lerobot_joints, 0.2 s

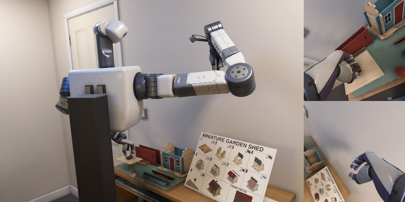R joints 86 96 -40 121 98 -96 27, 364 -424 589, 0 0 -100, 100 0 0, 14, tips 15 32 124, 23 61 126, 6 61 125, -10 40 66, -21 39 59. L joints 62 47 -114 116 6 -50 85, 420 133 83, 0 0 -100, -92 39 0, 16, tips 16 -32 124, 24 -63 125, 7 -63 125, -9 -41 57, -21 -40 52. Torso joints 921. Base. Camera -943 -630 668, 91 39 -15, 38 -92 -7
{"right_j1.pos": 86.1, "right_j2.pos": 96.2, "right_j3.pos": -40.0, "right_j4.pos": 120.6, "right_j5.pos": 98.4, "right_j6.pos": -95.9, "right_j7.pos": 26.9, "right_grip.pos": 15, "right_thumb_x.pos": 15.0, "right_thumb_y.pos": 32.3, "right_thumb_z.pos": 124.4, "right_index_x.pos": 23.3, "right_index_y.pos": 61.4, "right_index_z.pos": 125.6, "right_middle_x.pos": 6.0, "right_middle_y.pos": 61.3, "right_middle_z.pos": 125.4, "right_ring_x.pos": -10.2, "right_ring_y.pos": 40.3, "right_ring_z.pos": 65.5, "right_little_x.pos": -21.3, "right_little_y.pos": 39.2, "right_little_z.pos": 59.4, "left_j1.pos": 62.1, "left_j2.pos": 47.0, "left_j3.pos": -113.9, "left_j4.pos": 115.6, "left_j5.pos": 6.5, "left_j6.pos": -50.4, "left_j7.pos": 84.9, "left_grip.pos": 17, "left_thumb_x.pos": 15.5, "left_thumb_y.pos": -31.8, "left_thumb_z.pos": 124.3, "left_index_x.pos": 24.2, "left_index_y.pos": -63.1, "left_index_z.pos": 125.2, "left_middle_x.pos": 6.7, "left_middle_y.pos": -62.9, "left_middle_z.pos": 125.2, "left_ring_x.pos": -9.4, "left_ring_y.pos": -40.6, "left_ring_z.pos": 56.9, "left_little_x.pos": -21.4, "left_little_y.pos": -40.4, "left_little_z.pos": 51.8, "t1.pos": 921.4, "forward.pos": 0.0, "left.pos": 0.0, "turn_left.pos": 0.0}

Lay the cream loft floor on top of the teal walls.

{"right_j1.pos": 86.1, "right_j2.pos": 96.1, "right_j3.pos": -40.0, "right_j4.pos": 120.3, "right_j5.pos": 98.3, "right_j6.pos": -95.9, "right_j7.pos": 26.8, "right_grip.pos": 15, "right_thumb_x.pos": 15.2, "right_thumb_y.pos": 32.1, "right_thumb_z.pos": 124.5, "right_index_x.pos": 23.3, "right_index_y.pos": 62.1, "right_index_z.pos": 125.7, "right_middle_x.pos": 6.0, "right_middle_y.pos": 61.9, "right_middle_z.pos": 125.3, "right_ring_x.pos": -10.3, "right_ring_y.pos": 40.3, "right_ring_z.pos": 65.3, "right_little_x.pos": -21.6, "right_little_y.pos": 39.2, "right_little_z.pos": 58.7, "left_j1.pos": 69.4, "left_j2.pos": 44.8, "left_j3.pos": -112.1, "left_j4.pos": 121.6, "left_j5.pos": 17.8, "left_j6.pos": -56.2, "left_j7.pos": 82.0, "left_grip.pos": 1, "left_thumb_x.pos": 18.3, "left_thumb_y.pos": -60.1, "left_thumb_z.pos": 112.7, "left_index_x.pos": 22.2, "left_index_y.pos": -51.1, "left_index_z.pos": 121.4, "left_middle_x.pos": 5.6, "left_middle_y.pos": -49.2, "left_middle_z.pos": 119.1, "left_ring_x.pos": -10.5, "left_ring_y.pos": -41.5, "left_ring_z.pos": 56.1, "left_little_x.pos": -21.0, "left_little_y.pos": -40.5, "left_little_z.pos": 51.8, "t1.pos": 920.2, "forward.pos": 0.0, "left.pos": 0.0, "turn_left.pos": 0.0}
